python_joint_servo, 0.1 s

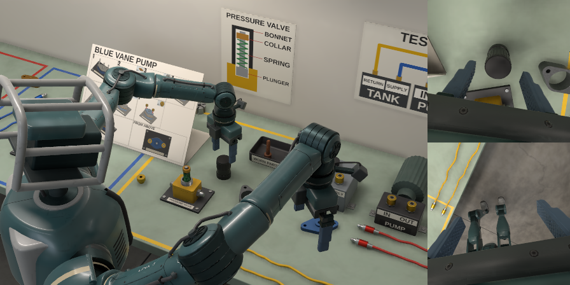R joints 137 27 -122 69 -49 99 -146, 504 -202 402, 0 0 -100, 0 -100 0, 110. L joints 99 57 -115 70 101 -76 32, 523 443 92, -1 0 -100, 36 -93 -1, 68. Torso joints 422. Base. Camera 48 -1073 1363, 22 76 -61, 96 -29 -1
right.servo_j([2.399, 0.464, -2.134, 1.207, -0.859, 1.729, -2.554])
right.gripper.move(0.110)
left.servo_j([1.732, 0.990, -2.001, 1.223, 1.756, -1.333, 0.560])
left.gripper.move(0.068)
torso.move(0.422)
base.move(0.000, 0.000, 0.000)

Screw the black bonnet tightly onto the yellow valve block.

right.servo_j([2.398, 0.463, -2.134, 1.205, -0.859, 1.729, -2.555])
left.servo_j([1.704, 0.986, -1.999, 1.213, 1.753, -1.309, 0.556])
